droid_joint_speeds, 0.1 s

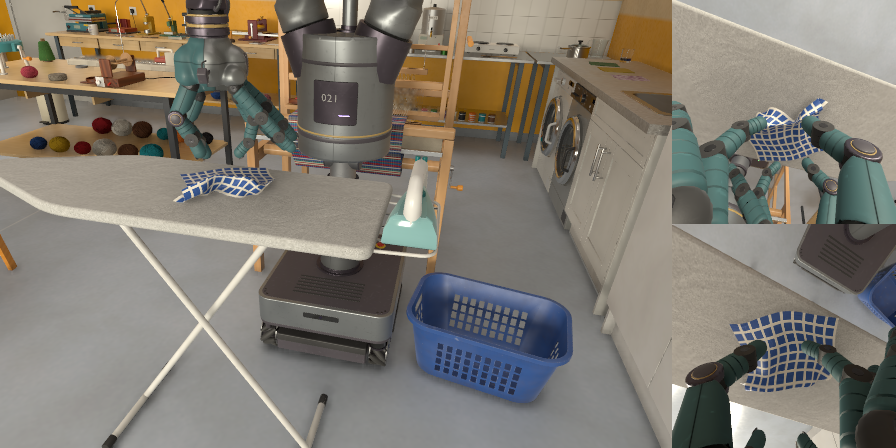R joints 10 42 8 118 -56 31 -70, 579 -207 956, 0 0 -100, -45 89 0, 60, tips 0 -45 232, 37 165 206, 0 43 235, -37 159 211. L joints -29 63 -10 77 -13 49 141, 736 -133 1015, 0 0 -100, 31 -95 0, 60, tips 0 46 232, 37 -161 210, 0 -43 235, -37 -164 206. Torso joints 246. Camera 1642 345 1340, -87 -19 -46, -23 97 3

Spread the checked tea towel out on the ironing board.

[0.01, 0.09, -0.01, -0.05, -0.05, -0.02, -0.06, 0.70, 0.000, 0.000, 0.000, 0.000, 0.000, 0.000, 0.000, 0.000, 0.000, 0.000, 0.000, 0.000, 0.00, 0.00, 0.00, -0.01, 0.00, 0.00, 0.00, 0.70, 0.000, 0.000, 0.000, 0.000, 0.000, 0.000, 0.000, 0.000, 0.000, 0.000, 0.000, 0.000, 0.000]
